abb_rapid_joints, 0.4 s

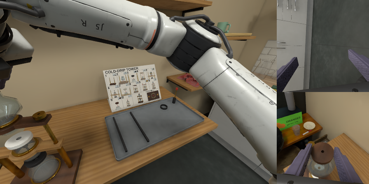R joints 116 3 -79 87 -101 64 48, 486 204 1270, 54 58 -60, 73 -68 0, 55. L joints -54 4 -24 46 103 -44 -83, -319 -28 602, -19 -84 -50, -20 54 -82, 128. Torso joints 387. Base. Head -24 30. Camera 152 -37 1381, 79 -36 -50, -41 -91 0
T_ROB_R: MoveAbsJ [116.3,2.9,-78.7,87.0,-100.7,64.1,47.6], vmax, fine, tool0;
T_ROB_R: g_MoveTo 55.1;
T_ROB_L: MoveAbsJ [-54.2,4.3,-24.4,45.9,103.4,-43.7,-83.2], vmax, fine, tool0;
T_ROB_L: g_MoveTo 128.0;
Set_torso [386.7];
Set_base [0.0,0.0,0.0];
Set_head [-24.3,29.8];

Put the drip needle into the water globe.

T_ROB_R: MoveAbsJ [116.7,3.3,-78.2,87.3,-100.0,64.6,47.5], vmax, fine, tool0;
T_ROB_R: g_MoveTo 72.1;
T_ROB_L: MoveAbsJ [-54.2,4.2,-24.4,45.8,103.4,-43.7,-83.2], vmax, fine, tool0;
Set_head [-24.2,29.9];
